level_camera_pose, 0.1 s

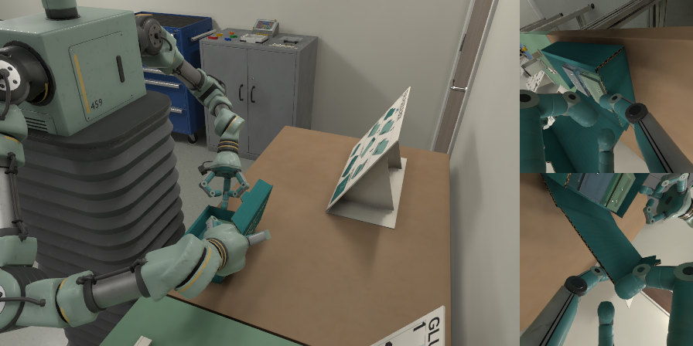R -31 547 611, 31 51 80, 17 -86 48, 10, tips 0 0 147, 17 9 108, -17 10 109. L -94 632 849, -3 64 -77, 3 77 64, 10, tips 0 -2 146, 16 -9 108, -17 -10 108. Base. Camera 688, 0 53 85, 100 -1 0
R492637403531551580517414548010t500500500i500500500m500500500 L477658462497564423503577564010t500500500i500500500m500500500 B500500500

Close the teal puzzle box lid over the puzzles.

R484635406531550581517414547011t500502499i500500501 L476660462496565424502576565024t500523509
